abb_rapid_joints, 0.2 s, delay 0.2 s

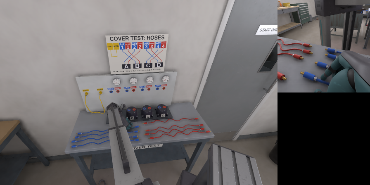R joints 47 75 220 -32 -113 -165, 340 -504 866, -46 -45 -76, -65 76 -6, 8, tips 15 29 122, 15 66 123, 6 36 87, -9 31 78, -19 32 71. Torso joints 699. Base. Head -64 35. Camera -9 90 1696, 35 -74 -58, -90 -43 0
MoveAbsJ [46.6,74.8,219.8,-32.0,-113.5,-164.6], vmax, fine, tool0;
g_MoveTo 7.7;
Set_thumb [14.8,28.6,121.9];
Set_index [15.2,66.4,122.8];
Set_middle [6.2,36.2,87.0];
Set_ring [-8.7,31.1,78.3];
Set_little [-18.6,32.3,70.8];
Set_torso [698.8];
Set_base [0.0,0.0,0.0];
Set_head [-64.3,35.2];

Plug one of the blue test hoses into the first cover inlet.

MoveAbsJ [46.7,74.9,226.1,-32.1,-113.4,-164.8], vmax, fine, tool0;
g_MoveTo 8.1;
Set_thumb [14.8,28.1,122.3];
Set_index [14.6,67.0,122.8];
Set_middle [6.3,36.7,86.9];
Set_ring [-8.5,31.3,78.4];
Set_little [-17.9,32.5,70.8];
Set_base [0.1,-0.1,0.0];
